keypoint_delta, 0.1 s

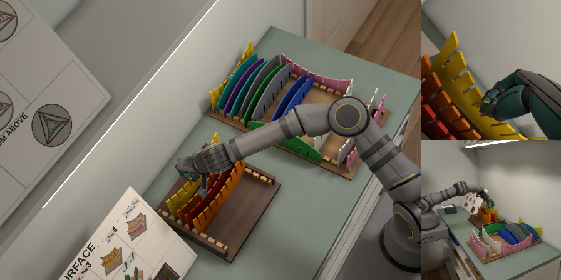R -234 1328 766, 2 100 7, -86 -2 51, 0, tips 13 33 104, 18 46 106, 4 45 104. Base. Camera 1453, -11 83 55, 99 14 0

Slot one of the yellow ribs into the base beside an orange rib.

R500504500500501501500500501t501509497i499494498m500496498 B500500500
